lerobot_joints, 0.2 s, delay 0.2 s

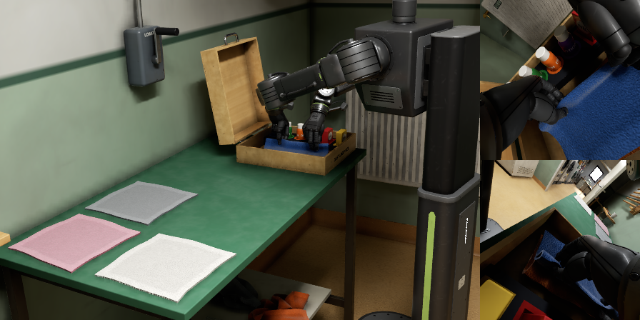R joints 63 49 -93 103 102 -47 -62, 406 -103 865, -1 4 -100, -19 98 4, 2, tips 13 35 103, 20 50 105, 5 49 105, -9 36 47, -19 35 43. L joints 68 0 -86 53 78 -62 -28, 542 -76 865, -6 30 -95, -18 94 30, 3, tips 13 -34 103, 19 -51 104, 5 -49 104, -8 -36 47, -18 -35 43. Torso joints 780. Base. Camera -711 1574 1532, 62 -71 -33, -76 -65 -4
{"right_j1.pos": 63.1, "right_j2.pos": 48.7, "right_j3.pos": -92.6, "right_j4.pos": 103.2, "right_j5.pos": 102.3, "right_j6.pos": -47.2, "right_j7.pos": -61.5, "right_grip.pos": 3, "right_thumb_x.pos": 13.1, "right_thumb_y.pos": 34.7, "right_thumb_z.pos": 102.8, "right_index_x.pos": 19.8, "right_index_y.pos": 49.8, "right_index_z.pos": 104.9, "right_middle_x.pos": 4.7, "right_middle_y.pos": 49.0, "right_middle_z.pos": 104.9, "right_ring_x.pos": -8.9, "right_ring_y.pos": 36.1, "right_ring_z.pos": 47.1, "right_little_x.pos": -18.8, "right_little_y.pos": 35.4, "right_little_z.pos": 42.6, "left_j1.pos": 67.5, "left_j2.pos": 0.1, "left_j3.pos": -85.7, "left_j4.pos": 53.4, "left_j5.pos": 78.2, "left_j6.pos": -62.4, "left_j7.pos": -27.8, "left_grip.pos": 4, "left_thumb_x.pos": 13.2, "left_thumb_y.pos": -34.0, "left_thumb_z.pos": 102.7, "left_index_x.pos": 19.3, "left_index_y.pos": -50.7, "left_index_z.pos": 104.3, "left_middle_x.pos": 5.3, "left_middle_y.pos": -49.1, "left_middle_z.pos": 104.4, "left_ring_x.pos": -8.2, "left_ring_y.pos": -36.0, "left_ring_z.pos": 46.7, "left_little_x.pos": -18.2, "left_little_y.pos": -34.9, "left_little_z.pos": 42.8, "t1.pos": 779.6, "forward.pos": 0.0, "left.pos": 0.0, "turn_left.pos": 0.0}

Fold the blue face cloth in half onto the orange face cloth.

{"right_j1.pos": 63.0, "right_j2.pos": 49.0, "right_j3.pos": -92.6, "right_j4.pos": 103.0, "right_j5.pos": 102.0, "right_j6.pos": -47.3, "right_j7.pos": -61.9, "right_grip.pos": 0, "right_thumb_x.pos": 13.6, "right_thumb_y.pos": 42.7, "right_thumb_z.pos": 99.8, "right_index_x.pos": 18.8, "right_index_y.pos": 44.5, "right_index_z.pos": 103.1, "right_middle_x.pos": 4.5, "right_middle_y.pos": 43.2, "right_middle_z.pos": 102.1, "right_ring_x.pos": -9.1, "right_ring_y.pos": 35.9, "right_ring_z.pos": 47.6, "right_little_x.pos": -18.6, "right_little_y.pos": 35.4, "right_little_z.pos": 42.5, "left_j1.pos": 67.5, "left_j2.pos": -1.4, "left_j3.pos": -85.7, "left_j4.pos": 51.3, "left_j5.pos": 78.1, "left_j6.pos": -62.3, "left_j7.pos": -28.3, "left_grip.pos": 0, "left_thumb_x.pos": 14.2, "left_thumb_y.pos": -41.5, "left_thumb_z.pos": 100.3, "left_index_x.pos": 18.6, "left_index_y.pos": -46.3, "left_index_z.pos": 102.9, "left_middle_x.pos": 4.6, "left_middle_y.pos": -45.3, "left_middle_z.pos": 103.0, "left_ring_x.pos": -8.3, "left_ring_y.pos": -35.8, "left_ring_z.pos": 46.9, "left_little_x.pos": -17.9, "left_little_y.pos": -34.9, "left_little_z.pos": 42.9, "t1.pos": 779.6, "forward.pos": -0.1, "left.pos": 0.2, "turn_left.pos": 0.0}
